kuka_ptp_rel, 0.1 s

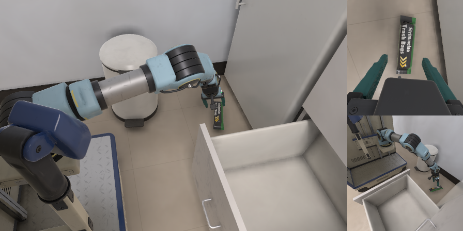R joints 84 78 31 74 -76 23 4, 465 -781 136, 20 -34 -92, -32 -91 27, 70. Torso joints 137. Camera -294 -365 1064, 61 -17 -77, -23 -97 3

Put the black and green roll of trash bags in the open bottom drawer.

PTP_REL {A1 -0.21, A2 2.92, A3 1.43, A4 -4.09, A5 0.99, A6 1.13, A7 -3.15}
SET_torso({t1 -6.2})
